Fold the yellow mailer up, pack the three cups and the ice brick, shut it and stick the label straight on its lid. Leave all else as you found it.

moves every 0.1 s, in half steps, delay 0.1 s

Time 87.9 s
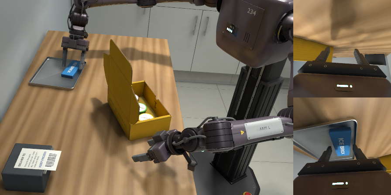C536 R435691561491588454598499481056e513617608 L515686437438567541445500416079e628642434

hold
hold
hold
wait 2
R504494501e497490493 L502494501
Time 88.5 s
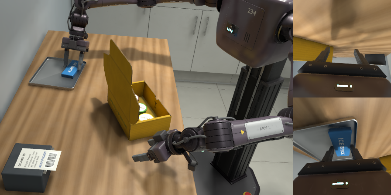C536 R436691561491588454598500481053e513617608 L515686437438567541445500416079e628642434

R504484501e496480495 L503484499e493484500
R504468498e498468492 L503470499e493470500
R506454499e497460491 L504456501e493460500
R506444499e498456492 L504448501e493456500
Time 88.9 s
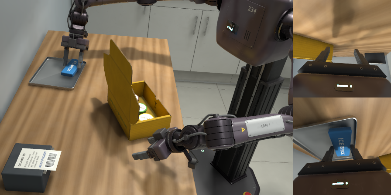C536 R435686561491588454598500481053e513610609 L515682437438567541445500416079e628636434

R507448500e497458491 L504452501e493456500
R506456499e498458489 L503458499e492458502
R506460499e496460488 L502462501e492460502
R506460499e496462488 L502462501e492460502
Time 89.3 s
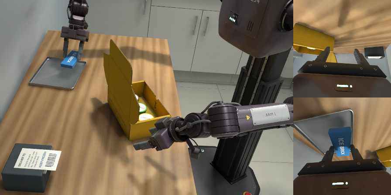C536 R435676561491588454598500481053e513601609 L515672437438567540445500416079e628627434

R506458499e498462489 L504460501e492458502
R506456502e498460489 L504458501e493458500
R506460502e496460488 L504460501e493460500
R506464499e497462486 L504464501e492462502
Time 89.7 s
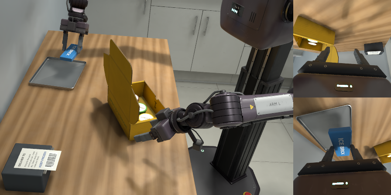C536 R435667561491588454598500481053e513593609 L515663437438567541445500416079e628619433

R506472499e497466483 L503476499e492464504
L503490499
hold
hold
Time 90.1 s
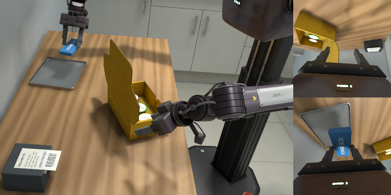C536 R435664561491588454598500481053e513589609 L515659437438567541445500416079e628614434

hold
hold
R544496491500492500500 L504496501
R584498481502484501500
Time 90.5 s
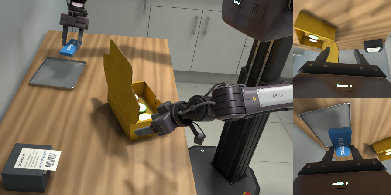C536 R435664561491588454598500481053e513589609 L515659437438567541445500416079e628615434

R607500480501478503500
R619500476499476502500
R625502470498474499500
R626502468498474499500
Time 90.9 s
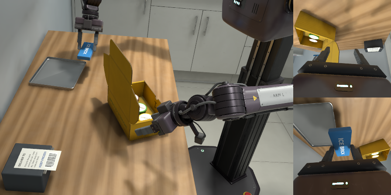C536 R459664555498588453600501498053e524591629 L515659437438567541445500416079e628615434

R622502463500474500500
R620502457500474500500
R603500434500474500500
R583498411500474500500
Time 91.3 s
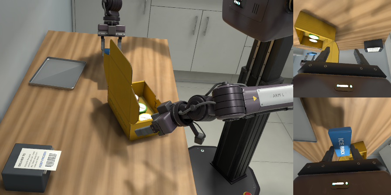C536 R485665546507588454598501517053e527591634 L515659437438567541445500416079e628614434

R566498393498474499500
R556498386498474499500
R552498385500478500500
R553498387500484500500
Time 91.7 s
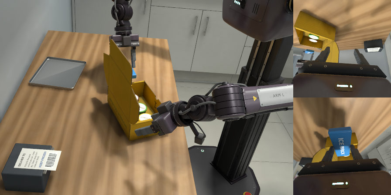C536 R498665522516588456593501536053e520600616 L515659437438567541445500416079e628614434

R553496391500490500500
R548498398
R540514414
R532532433
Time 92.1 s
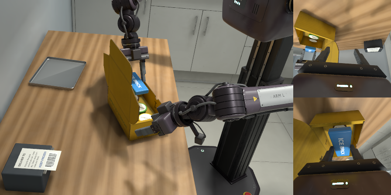C536 R508665501519588457591500542053e517604601 L515659436438567541445500416079e628615434

R520546458
R510552481
R505546496
R503534502
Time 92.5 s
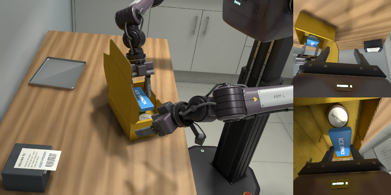C536 R513676490519588457591500542053e519610591 L515659436438567541445500416079e628615434

R501520506
R501506503
hold
hold
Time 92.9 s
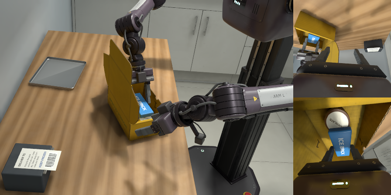C536 R513681490519588457591501542053e520611591 L515659436438567541445500416079e628615434

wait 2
R499496504
hold
R499496504
hold
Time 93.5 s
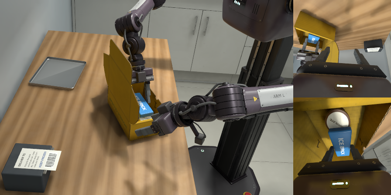C536 R512680491519588457591501542053e519611592 L515659436438567541445500416079e628615434

hold
R502498501500500500512
hold
hold
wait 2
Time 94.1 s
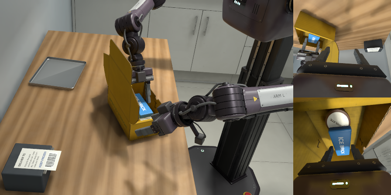C536 R512680490519588457591501542065e519611591 L515659436438567541445500416079e628615434

hold
R502496504
R501466506
R499428509500502500514
R487412534496510499500
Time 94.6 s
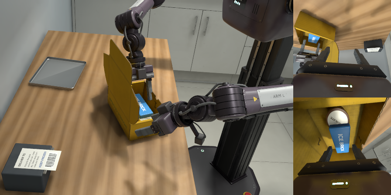C536 R512673491519588457591501541065e518608593 L515659436438567541445500416079e628614434

R473420566489518498500
R460442593483526496500e514472620
R456460607479532496500
R453468611479534496500
